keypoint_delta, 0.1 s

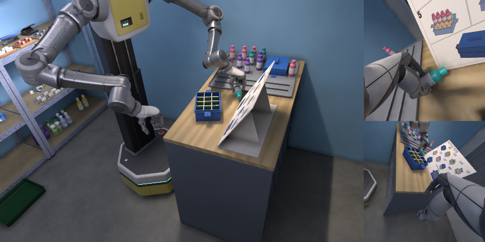R -200 719 865, 0 100 0, 88 0 48, 31, tips 13 18 134, 16 83 135, 7 47 80, -11 44 71. L 243 841 1304, 0 100 0, -100 0 5, 17, tips 15 -27 134, 16 -74 135, 7 -47 75, -11 -43 66. Base. Camera 1700, -7 62 78, 99 11 0

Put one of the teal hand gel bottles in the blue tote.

R500500500500499501500499501t500500500i500500500m500500500r500500500 L501461500514500502483501498t502472491i504528490m500500497r500499497 B500500500
